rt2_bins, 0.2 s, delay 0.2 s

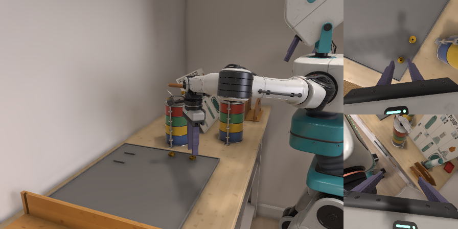R 198 -265 1198, 34 20 -92, 78 -61 15, 128. L 441 310 915, 0 0 -100, 73 -69 0, 45. Base. Camera -53 1204 1376, 53 -80 -30, -84 -55 -2

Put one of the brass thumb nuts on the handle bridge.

0 128 128 128 128 128 128 0 128 128 118 128 128 128 165 128 128 128
